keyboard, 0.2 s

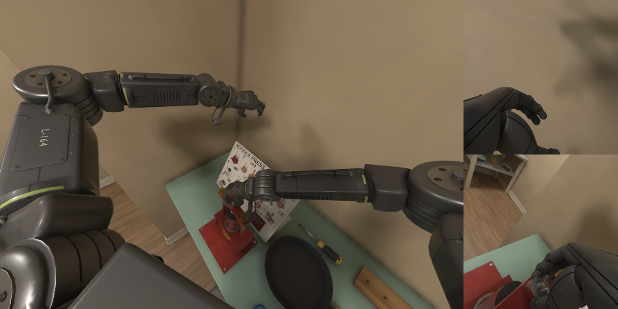R 5 513 272, -1 100 0, -83 -1 56, 18, tips 6 23 104, 20 53 105, 4 55 105, -8 35 47, -18 35 43. L 74 291 508, 27 79 55, -96 28 8, 41, tips 12 -13 105, 20 -66 106, 5 -66 105, -8 -34 55, -18 -33 50. Base. Camera 798, 0 70 71, 100 0 0

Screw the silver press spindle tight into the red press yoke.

R> x15 thumb 2 0 -1 L> x1
